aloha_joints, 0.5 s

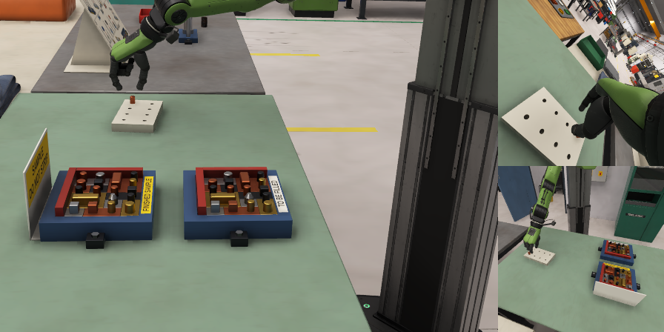R joints 19 30 62 -57 26, 529 -506 84, -15 -20 -97, 82 -57 -1, 19, tips 15 23 125, 15 70 126, 6 43 75, -10 40 66. Torso joints 933. Base. Camera 1383 848 558, -62 -68 -39, -74 67 4
[0.335, 0.526, 1.087, -0.987, 0.457, 0.20, 0.015, 0.023, 0.125, 0.015, 0.070, 0.126, 0.006, 0.043, 0.075, -0.010, 0.040, 0.066, 0.933, 0.000, 0.000, 0.000]

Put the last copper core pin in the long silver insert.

[0.304, 0.582, 0.992, -0.924, 0.561, 0.20, 0.015, 0.023, 0.125, 0.015, 0.071, 0.126, 0.006, 0.043, 0.074, -0.010, 0.040, 0.066, 0.933, 0.000, 0.000, 0.000]
